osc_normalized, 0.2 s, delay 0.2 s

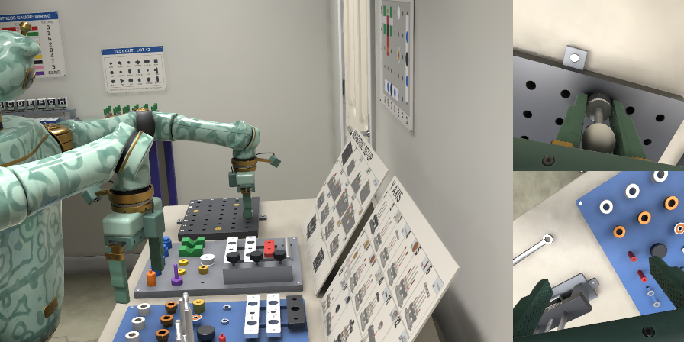R 447 -239 168, 0 0 -100, 17 99 0, 110. L 502 492 21, 0 0 -100, 16 -99 0, 27. Base. Camera 785 -1147 599, -15 95 -27, 99 14 -6

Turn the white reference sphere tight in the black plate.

[0.000, 0.000, 0.000, 0.000, 0.000, 0.000, -1.00, -0.001, 0.002, 0.005, 0.000, 0.000, -0.063, 0.33, 0.000, 0.000, 0.000]
